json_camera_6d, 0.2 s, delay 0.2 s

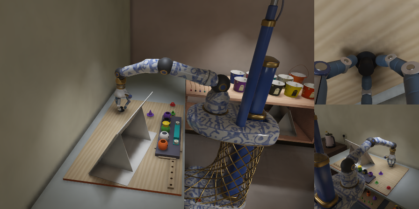R -249 20 1515, -6 88 47, -94 11 -32, 35, tips 0 -26 147, 22 13 147, -22 13 147. Base. Camera 787, 6 -88 -47
{"arm": {"position": [-0.249, 0.020, 1.515], "rotation": [0.328, 0.459, -0.826, -0.943, 0.105, -0.316], "gripper": 0.035, "thumb": [0.000, -0.026, 0.147], "index": [0.022, 0.013, 0.147], "middle": [-0.022, 0.013, 0.147]}, "base": [0.000, 0.000, 0.000]}

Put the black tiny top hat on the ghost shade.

{"arm": {"position": [-0.249, 0.024, 1.518], "rotation": [0.328, 0.466, -0.822, -0.943, 0.106, -0.316], "gripper": 0.035, "thumb": [0.000, -0.026, 0.147], "index": [0.022, 0.013, 0.147], "middle": [-0.022, 0.013, 0.147]}, "base": [0.000, 0.000, 0.000]}
